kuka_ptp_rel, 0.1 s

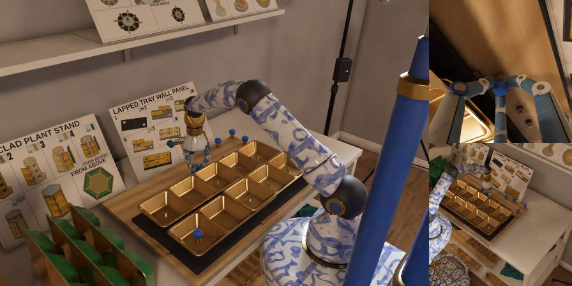R joints -6 51 -16 72 15 59 47, 636 -32 60, 1 1 -100, 50 -86 0, 25, tips 0 -19 147, 18 10 146, -19 11 147. Torso joints 520. Base. Camera -183 722 810, 60 -63 -50, -72 -69 1

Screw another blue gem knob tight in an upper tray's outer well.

PTP_REL {A1 0.01, A2 -0.38, A3 -0.07, A4 -0.10, A5 -0.09, A6 0.46, A7 0.01}
GRIP(9.3)
SET_index({index_x -1.2, index_y -0.7, index_z -0.7})
